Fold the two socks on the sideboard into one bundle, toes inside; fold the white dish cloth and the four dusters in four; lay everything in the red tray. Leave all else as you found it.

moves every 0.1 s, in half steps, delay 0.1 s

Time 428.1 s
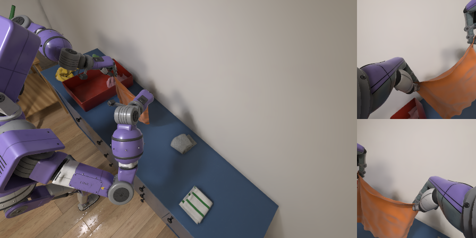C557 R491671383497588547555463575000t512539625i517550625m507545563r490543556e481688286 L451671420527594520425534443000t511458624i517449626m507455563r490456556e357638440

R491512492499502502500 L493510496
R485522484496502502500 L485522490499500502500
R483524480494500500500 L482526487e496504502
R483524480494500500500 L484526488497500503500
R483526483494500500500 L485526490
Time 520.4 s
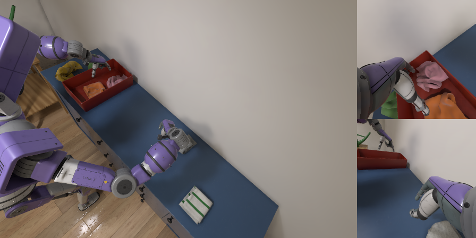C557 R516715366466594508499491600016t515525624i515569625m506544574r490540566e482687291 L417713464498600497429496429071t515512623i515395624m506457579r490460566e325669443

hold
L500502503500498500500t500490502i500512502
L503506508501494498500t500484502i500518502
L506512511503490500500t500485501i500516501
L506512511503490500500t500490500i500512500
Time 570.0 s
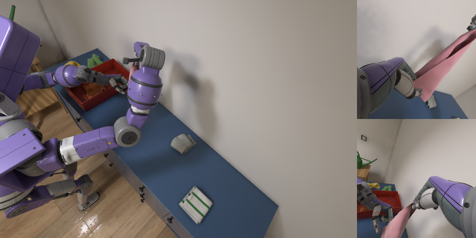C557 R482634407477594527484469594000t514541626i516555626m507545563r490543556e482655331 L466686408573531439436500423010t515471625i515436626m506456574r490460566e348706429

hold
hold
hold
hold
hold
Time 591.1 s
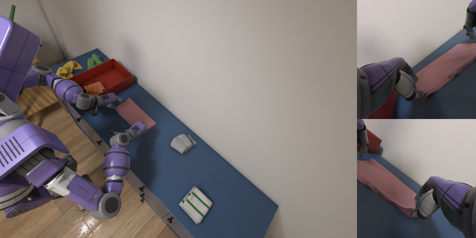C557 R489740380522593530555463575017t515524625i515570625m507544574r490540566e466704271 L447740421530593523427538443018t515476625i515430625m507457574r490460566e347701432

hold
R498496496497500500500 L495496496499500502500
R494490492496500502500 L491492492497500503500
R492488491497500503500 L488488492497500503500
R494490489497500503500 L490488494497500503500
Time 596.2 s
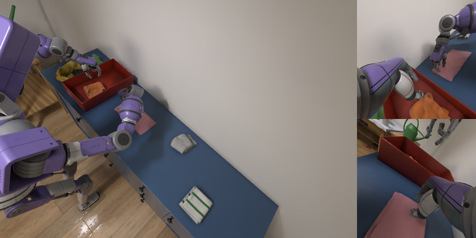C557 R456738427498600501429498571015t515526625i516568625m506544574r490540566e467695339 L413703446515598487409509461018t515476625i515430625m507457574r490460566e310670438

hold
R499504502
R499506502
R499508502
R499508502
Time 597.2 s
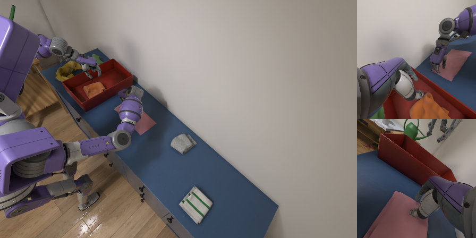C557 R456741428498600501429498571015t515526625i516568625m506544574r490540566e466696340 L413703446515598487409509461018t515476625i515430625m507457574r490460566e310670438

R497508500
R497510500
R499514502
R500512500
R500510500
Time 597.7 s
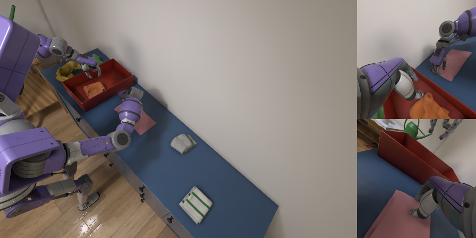C557 R455744428498600501429498571015t515526625i516568625m506544574r490540566e466697340 L413703446515598487409509461018t515476625i515430625m507457574r490460566e310670438

R500508500
R500506500
hold
hold
Rt500506500i500496500
hold
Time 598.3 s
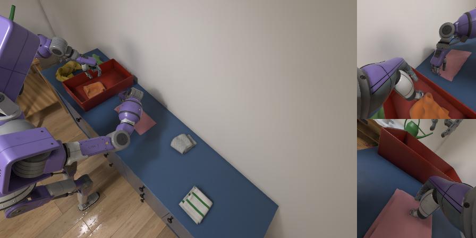C557 R455745428498600501429498571015t515526625i516568625m506544574r490540566e465698340 L413703446515598487409509461018t515476625i515430625m507457574r490460566e310670438

Rt500506500i500496500
Rt500506500i500495500
Rt500506500
Rt500506499i500495500
Rt500506499i500495500
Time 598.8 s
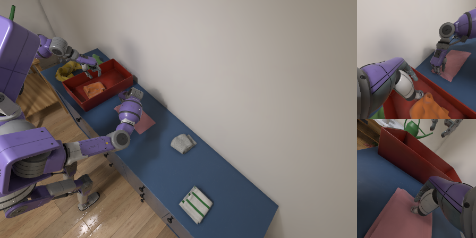C557 R455745428498600501429498571003t515534625i516562626m506544574r490540566e465698340 L413703446515598487409509461018t515476625i515430625m507457574r490460566e310670438

Rt500506500i500495500
R500504500i501494500
Rt500505500i501494500
Rt500508499i501494499
Ri501493498
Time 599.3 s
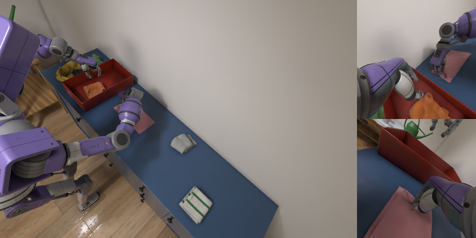C557 R455745428498600502429498571000t515539625i516556626m506544574r490540566e465698340 L413703446515598487409509461018t515476625i515430625m507457574r490460566e310670438

Rt500503499i501492498
Rt501505498i501494498
Rt501510497i501490497m501500498r500500498
Rt501515495i502487495m501500497r500500497
hold
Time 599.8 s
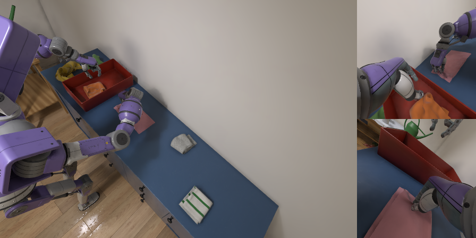C557 R455745428498600502429498571000t515538626i516553626m506544573r490540565e465698340 L413703446515598487409509460018t515476625i515430625m507457574r490460566e310670438

Rm500500497r500500497
Rm500500497r500500497
Rm500500497
Rm500500497r500500497
Rm500500497
Ri502488496m500500497r500501497
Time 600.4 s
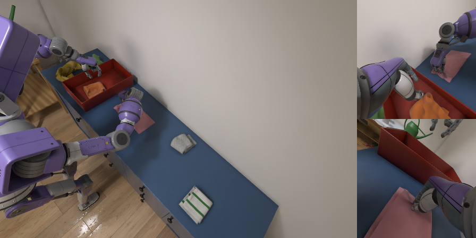C557 R455745428498600502429498571000t515538626i516552626m507544567r490540559e465698340 L413703446515598487409509461018t515476625i515430625m507457574r490460566e310670438

Rm500500497
Rm500500497r500501498
Rm500501498r500501498
Rm500501498
Rr500501499
Rr500501499
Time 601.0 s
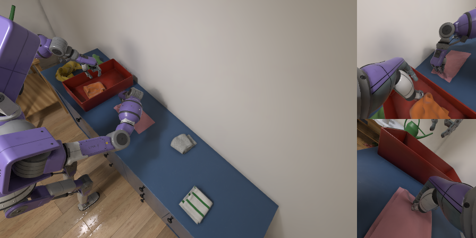C557 R455745428498600502429498571000t514538626i516553626m507545563r490542556e465698340 L413703446515598487409509461018t515476625i515430625m507457574r490460566e310670438

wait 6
R501500498t502523492i503481492m500500501r500500501
R501492498t503531487i505473487
R503484497502500501500
R503478497503500503500t502530487i503472486
R503476497503500503500m500500499
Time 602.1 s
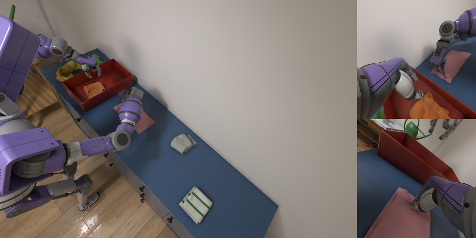C557 R456743428498600502429497571000t515540625i517553626m507545563r490543556e466697340 L413703446515598487409509461018t515476625i515430625m507457574r490460566e310670438

R504476498503500503500
R505478497503500505500
R507480492503500505500
R508482491505500504500r500500499e513494485
R508482494505500504500
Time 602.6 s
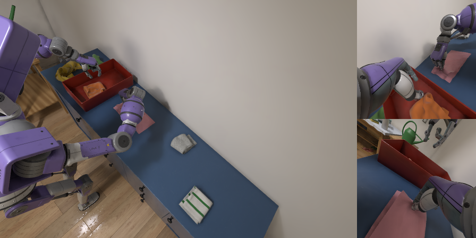C557 R457736426494600506430492571000t514540625i517553626m507545562r490543556e469696337 L413703446515598487409509461018t515476625i515430625m507457574r490460566e310670438

R505488497
hold
R500500500502500501500
hold
hold
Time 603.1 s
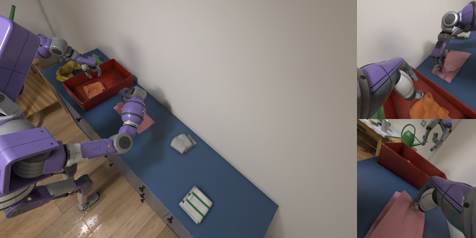C557 R458735426492599508430489570000t514540625i517553626m507545562r490543555e469696336 L413703446515598487409509460018t515476625i515430625m507457574r490460566e310670438

hold
hold
hold
hold
hold
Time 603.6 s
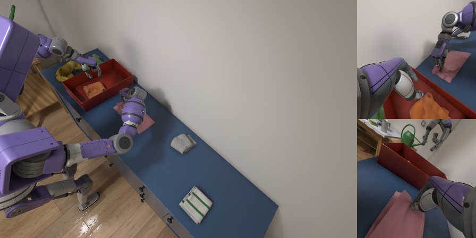C557 R458735426492599508430489570000t514540625i517553626m507545562r490543555e469696336 L413703446515598487409509461018t515476625i515430625m507457574r490460566e310670438

hold
hold
hold
R496506502498500499500
R493510505497500497500
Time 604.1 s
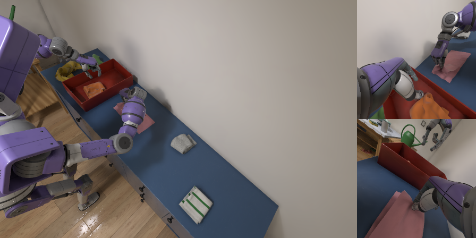C557 R458735426492599507430489570000t514540625i517553626m507545562r490543555e469696336 L413703446515598487409509461018t515476625i515430625m507457574r490460566e310670438

R493512508495500496500
R495512506
R495512506497500497500
R493512505497500497500
R493510505495500496500
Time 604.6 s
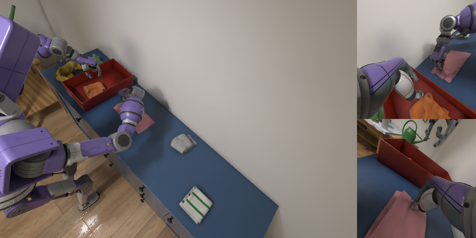C557 R456738427495600504429494571000t514540625i517553626m507545562r490543555e468696338 L413703446515598487409509461018t515476625i515430625m507457574r490460566e310670438

R496510505
R496508505498500496500
R497508503498500496500
R497504503
R499502502
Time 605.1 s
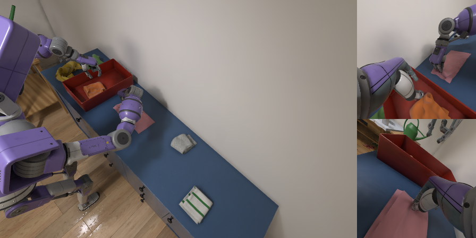C557 R455740428498600502429498571000t514540625i517553626m507545562r490543555e466696340 L413703446515598487409509461018t515476625i515430625m507457574r490460566e310670438

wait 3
Rt503524490i504477490m500500501r500500501
R500498500t502504496i501497497m500499505r500499505
Rt501483499i499517500m500501508
Rt501478499i498524500m500499509r500497507
Rt500476500i498525500m500499507r500498507
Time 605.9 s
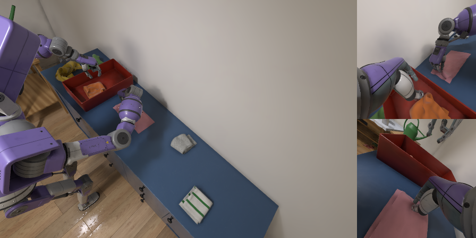C557 R455740428498600502429498571004t515533624i516560626m507545569r490542560e466696340 L413703446515598487409509461018t515476625i515430625m507457574r490460566e310670438

Rt500488500i499512499r500499505
Rt500496500i500502499
Ri500499500
Rt500501500
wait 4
R499498502
hold
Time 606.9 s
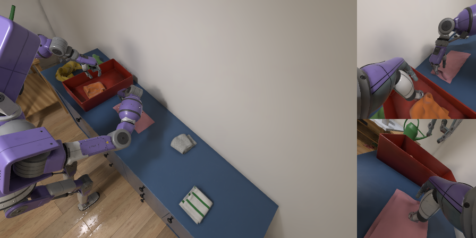C557 R455740429498600502429498571028t515517624i515577625m507543574r490540566e466696340 L413703446515598487409509461018t515476625i515430625m507457574r490460566e310670438

R500498500
R500498500
hold
R499498502
hold
R500498500
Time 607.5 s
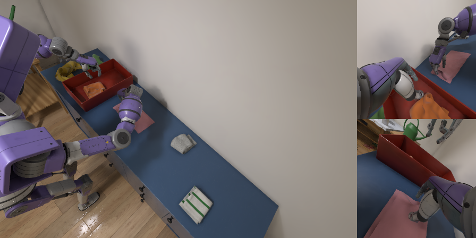C557 R455740429498600502429498571028t515517624i515577625m507543574r490540566e466696341 L413703446515598487409509461018t515476625i515430625m507457574r490460566e310670438

R500498500
R500498500
hold
R500498500
hold
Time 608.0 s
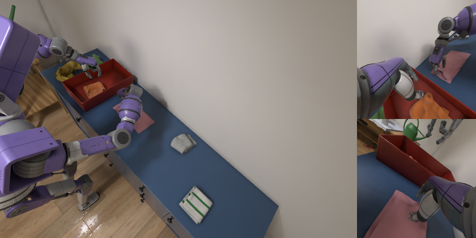C557 R455739429498600502429498571028t515517624i515577625m507543574r490540566e467695341 L413703446515598487409509461018t515476625i515430625m507457574r490460566e310670438

R499498502
hold
R500500500
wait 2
R500502500t500503500i500497500
R498506499t501510499i501490499m500500498r500500498
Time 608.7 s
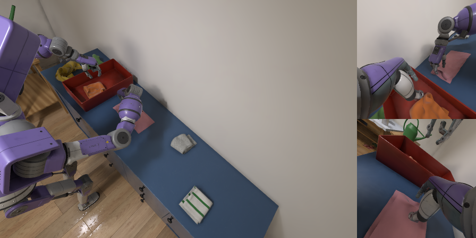C557 R455739429498600502429498571028t515517624i515577625m507543574r490540566e467695341 L413703446515598487409509461018t515476625i515430625m507457574r490460566e310670438

R498510496t500504500i500496500m499500500r500500501
R498510496t500499500i500501500m500500501r500500501
R500510497
R500510497
R498512499
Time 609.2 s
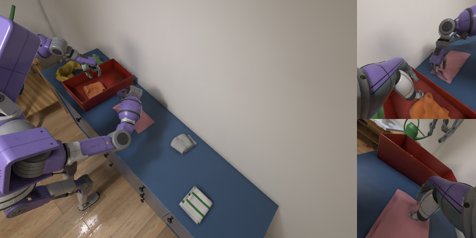C557 R454741428498600502429498571024t515520624i515574625m507543574r490540566e466696340 L413703446515598487409509461018t515476625i515430625m507457574r490460566e310670438

R498514499
R500514500
R500510500
R500508500
R500508500
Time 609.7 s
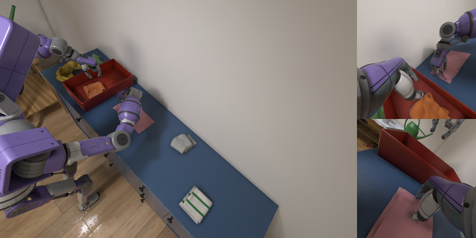C557 R454744428498600502429498571024t515519624i515574625m507543575r490540566e466698340 L413703446515598487409509461018t515476625i515430625m507457574r490460566e310670438

hold
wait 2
Rt500504500i500496500
hold
R501502498t500504500i500496500
Rt500504500i500496500
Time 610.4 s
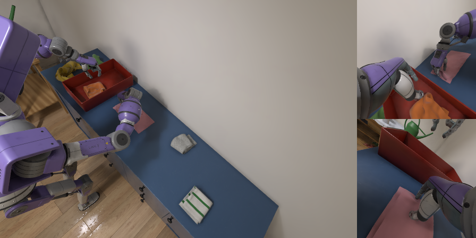C557 R454745428499600502429498571021t515521624i515572625m507543574r490540566e465698340 L413703446515598487409509461018t515476625i515430625m507457574r490460566e310670438

Ri500496500
Rt500504500i500496500
Ri500495500
Rt500504500i500495500
Rt500504500i500495500
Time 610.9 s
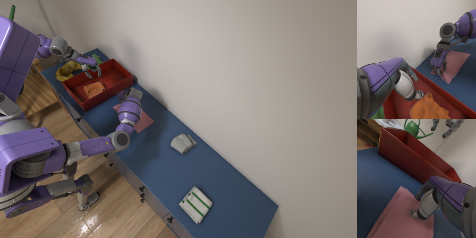C557 R454745428499600502429498571014t515525624i515566625m507543574r490540566e465698340 L413703446515598487409509461018t515476625i515430625m507457574r490460566e310670438

Rt500504500i500495500
Rt500504500i500495500
Rt500504500i501495500
Rt500504500i501495500
Rt500504500i501495500
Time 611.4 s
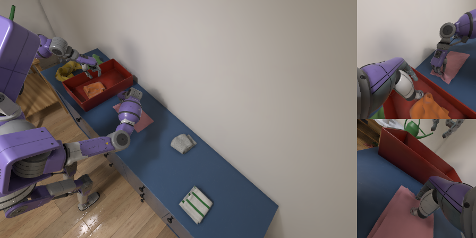C557 R454745428499600502429498571006t515530624i516559626m507543575r490540566e465698340 L413703446515598487409509461018t515476625i515430625m507457574r490460566e310670438

Rt500504500i500495500
Rt500505500i500495500
Rt500505500i501494499
Rt500505500i501494499
Rt500506500
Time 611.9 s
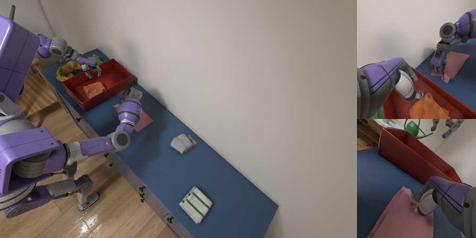C557 R454745428498600502429498571000t515535625i516552626m507543575r490540566e465698340 L413703446515598487409509461018t515476625i515430625m507457574r490460566e310670438

Rt500505500
Rt501508498i501494498m500500499r500500499
Rt501513496i502489496m500500497r500500497
Rt501515495i502487495
Ri502487495m500500497r500500497
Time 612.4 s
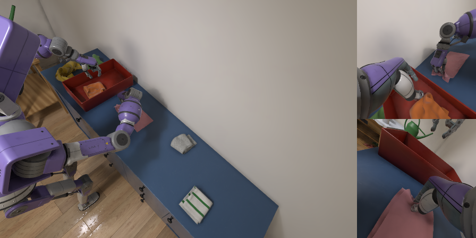C557 R454745428498600502429498571000t515535626i517550625m507543573r490540564e465698340 L413703446515598487409509461018t515476625i515430625m507457574r490460566e310670438

Rt501516495i502487495m500500497r500500497
Rm500500497
R501504498m500500497r500500497
Rm500500497r500501497
R503504497m500500497
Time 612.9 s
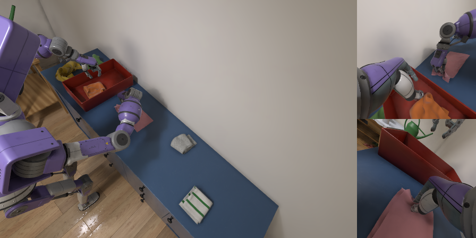C557 R454745428498600502429498571000t515535626i517550625m507543569r490540561e465698340 L413703446515598487409509461018t515476625i515430625m507457574r490460566e310670438

Rm500500497r500501497
Rm500500497
R503504497m500501498r500501498
Rm500501498
Rm500501499r500501499
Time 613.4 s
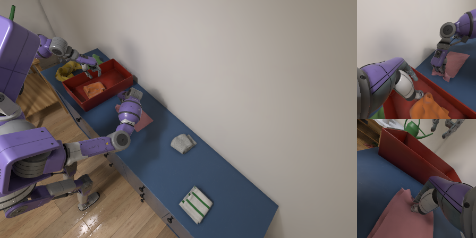C557 R455745427498600502429498571000t515535626i517550625m507544564r490542557e466698339 L413703446515598487409509461018t515476625i515430625m507457574r490460566e310670438

Rm500501499
R503504497
Rr500501500
hold
R503504497
hold
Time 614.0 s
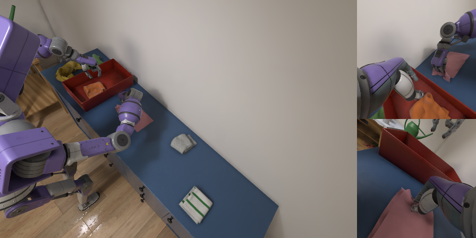C557 R455745427498600502429498571000t515535626i517550625m507545563r490543556e466698339 L413703446515598487409509461018t515476625i515430625m507457574r490460566e310670438

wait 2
R501498498t502523492i503481491m500500501r500499501
R501492498t503531487i505473486
R503484500500500503500t503531487i505472485
R504478498502500504500
R504476495503500503500m500500499r500501499
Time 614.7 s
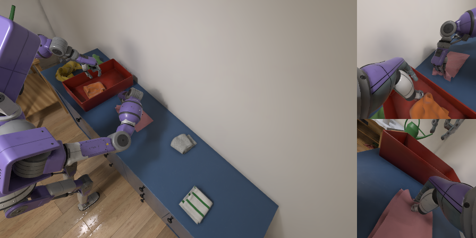C557 R455743427498600502429497571000t515536625i517551625m507545563r490543557e466698339 L413703446515598487409509461018t515476625i515430625m507457574r490460566e310670438

R503476497503500503500
R504478495505500504500
R507480492505500504500
R509482492503500505500
R508482494503500505500
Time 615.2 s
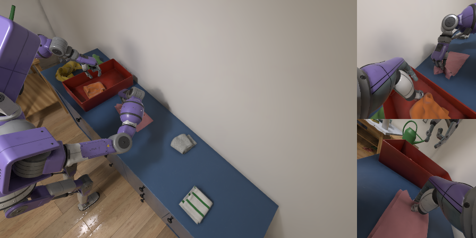C557 R456737425495600505430492571000t515536625i517551625m507545563r490544556e468697336 L413703446515598487409509461018t515476625i515430625m507457574r490460566e310670438

R504488495503500503500
hold
hold
hold
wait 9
R505492497503500503500
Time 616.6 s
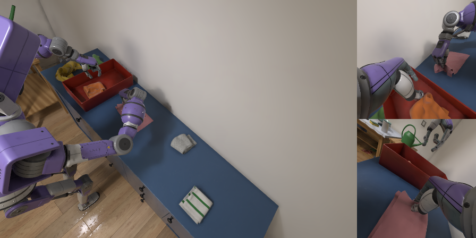C557 R457734425492599507430490570000t515536625i517551625m507545563r490544556e469697335 L413703446515598487409509461018t515476625i515430625m507457574r490460566e310670438

R511482491505500504500
R513476488506500505500
R512476486506500505500
R512480486505500507500
R513480488505500507500
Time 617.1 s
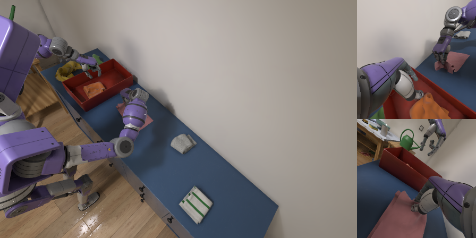C557 R460729422488599512430484570000t515536625i517551625m507545563r490544556e472697330 L413703446515598487409509461018t515476625i515430625m507457574r490460566e310670438

R516484485505500507500e511494481
R521490479506500505500
R525492477508500507500
R524494476506500508500
R524494476505500507500
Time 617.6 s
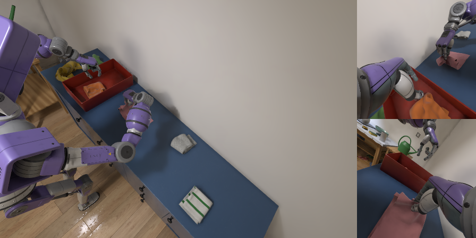C557 R465726418483597517432476569000t515536625i517551625m507545563r490544556e474696325 L413703446515598487409509461018t515476625i515430625m507457574r490460566e310670438

R525494477506500505500
R525498477508500507500
R524504476506500508500
R522506477506500508500
R524506476509500508500
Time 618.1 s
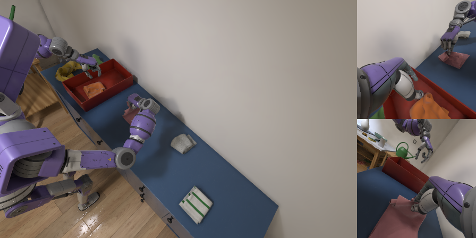C557 R471725411477595523433468567000t515536625i517551625m507545563r490544556e475698319 L413703446515598487409509461018t515476625i515430625m507457574r490460566e310670438

R524506476509500508500
R524506476506500508500
R520510480505500507500
R516514485505500504500
R515516486505500504500
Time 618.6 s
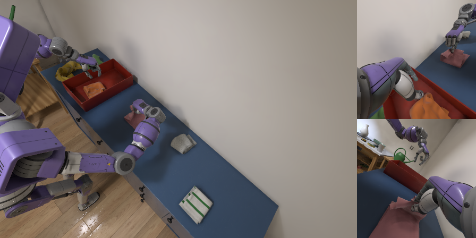C557 R477727405470591530436458564000t515536625i517551625m507545563r490544556e475700314 L413703446515598487409509461018t515476625i515430625m507457574r490460566e310670438

R516518485505500504500
R516518485503500505500
R515516486503500505500
R513520488503500503500
R512524486503500503500
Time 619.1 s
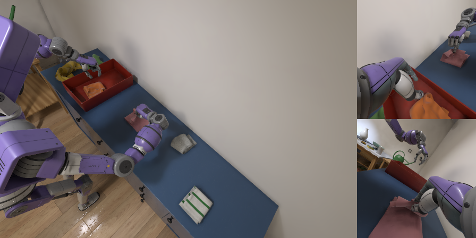C557 R481731402466588533438453563000t515536625i517551625m507545563r490544556e474702313 L413703446515598487409509461018t515476625i515430625m507457574r490460566e310670438

R512526486503500503500
R512526489503500503500
R509524492500500500500
R504522495497500497500
R503522497
